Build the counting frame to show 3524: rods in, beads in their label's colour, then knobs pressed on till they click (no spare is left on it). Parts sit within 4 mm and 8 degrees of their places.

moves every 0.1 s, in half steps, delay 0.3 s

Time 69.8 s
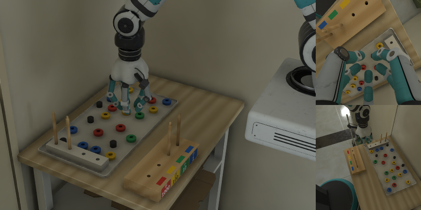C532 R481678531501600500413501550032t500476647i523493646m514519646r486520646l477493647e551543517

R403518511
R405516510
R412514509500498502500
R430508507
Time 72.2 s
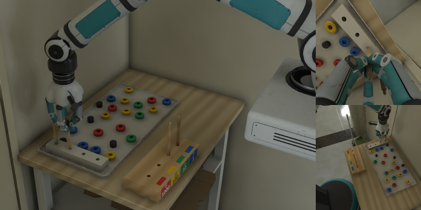C532 R441699535500600500413500549008t500489648i513496648m508511648r493510648l490497650e523577521

R517438496t500521487i474509479m483476479r518475479l532510479
R542448490
R568460480
R589472475t500519488r517477480l530509478
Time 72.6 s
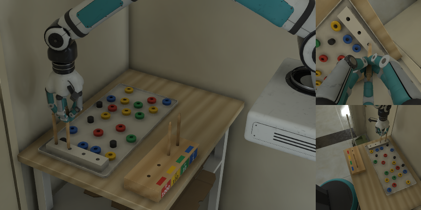C532 R442688535500600500413500549004t500492646i510497647m507510647r494508647l492498649e527570520

R599480473l531508477
R604488471500502500500
R604494469t500520486i474509479m482476478r518475477l533508474
R604498469
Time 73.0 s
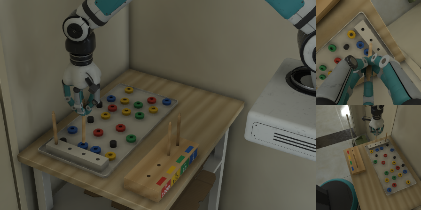C532 R457682530500600500413500549004t500492646i510497647m507509647r494509647l492499649e535558518

R604500471t500519487i476509481m483477480r517477479l532507476
R606502472t500519488i476509482
R604506471
R597510472
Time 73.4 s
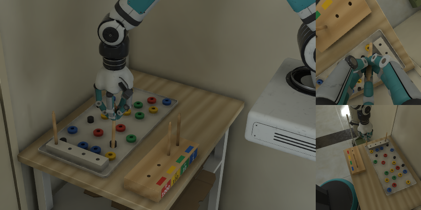C532 R479681524499600500413499549004t500492646i510497647m507509647r494509647l492498649e548546514

R589514475
R565520484
R540522490i476509482l533506475
R519514497
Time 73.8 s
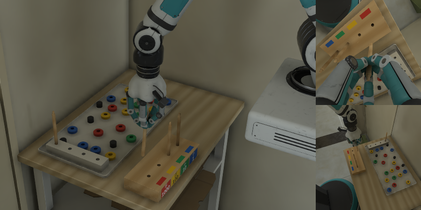C532 R503684517499600500413499549004t500492647i510497647m507509647r494508647l492499649e561537511

R508504499
hold
Rt501519487i477509483l534506474
hold
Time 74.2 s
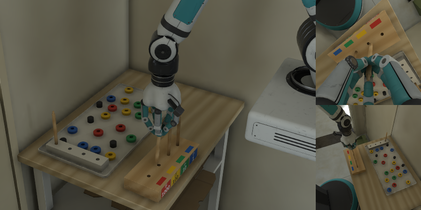C532 R508687515500600500413500549004t500492647i510497647m507509647r494509647l492498649e561537511

R510496503
R517494505
R516496502
R508502501
hold
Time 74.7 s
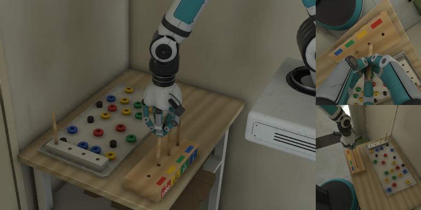C532 R509686516500600500413500549004t500492647i510497647m507509647r494509647l492498649e562536511

Rt501519487i478510483l535506473
hold
hold
R498496500505500497500
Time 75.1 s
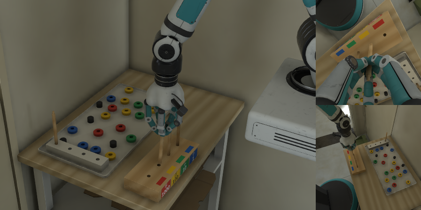C532 R510687516500600500413500549004t500492647i510497647m507510647r494509647l492498649e562537511

R494494499507500493500
R492498499507500495500t501519487i479510484m483478481l535505472
R494500501507500497500
R500500502505500497500
Rt501519487l536505472
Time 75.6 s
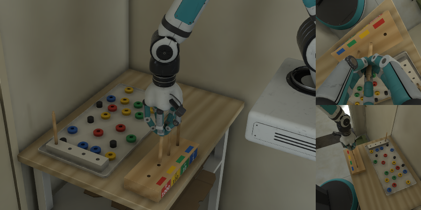C532 R509686516502600503413501549004t500492647i510497647m507510647r494508647l492498649e561537510

Rt501519488i479509485r518477479
Rt501519488
R502500500t501519488
R500508500t501519487i479510485
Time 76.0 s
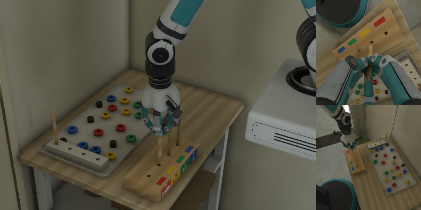C532 R508687516505600506413501550004t500492647i510497647m507510647r494508647l492498649e559538509

R500516500t502519487l536504471
R500516502t502519487r517477479
R502512502t502519487
R502508500t502519487
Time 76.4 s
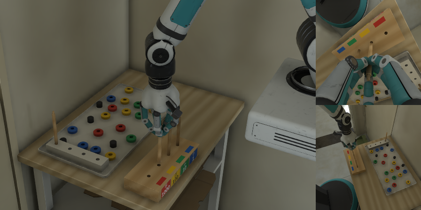C532 R508688516505600506413501550004t500492647i510497647m507510647r495509647l492498649e558539509

R504508501t502519487i480510485l537504471
Rt502519487
Rt502519487
R502498500t502519487l537504470
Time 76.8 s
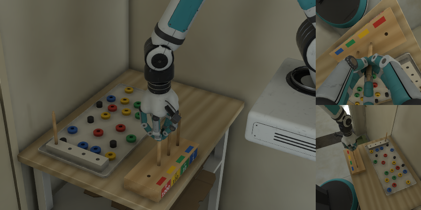C532 R508691516505600506413501550004t500492647i510497647m507510647r494508647l492498649e556540509

Rt502519487
R502500500t502519487
R504510501t502519487
R504520501t502519487
R502522502t502519487i480510486
R502520502t502519487
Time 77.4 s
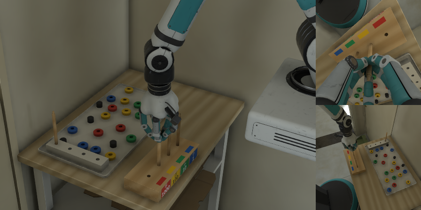C532 R508692516505600506413501550004t500492647i511497647m507510647r494508647l492498649e554541509

Rt502519487
Rt502519487
Rt502520486i478511484m482477480r518476478l539504468
R502500500t502520486
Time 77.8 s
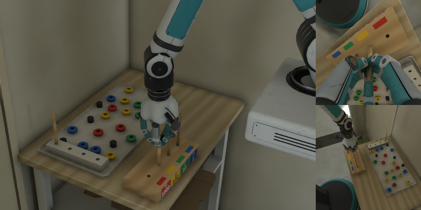C532 R508696516505600506413501550004t500492647i511497647m507510647r494508647l492498649e551543510

Rt502517489i482509487m485481484r515480483l532505476
R502502500t501506497i494503497m495493496r506493496l512502494
Rt500499500i501500500m500501500r499500500l500500499
Rl499499499
Rt500500499m500501499r500500499
Rt500500499i501500499m501500499r500500499l500500498
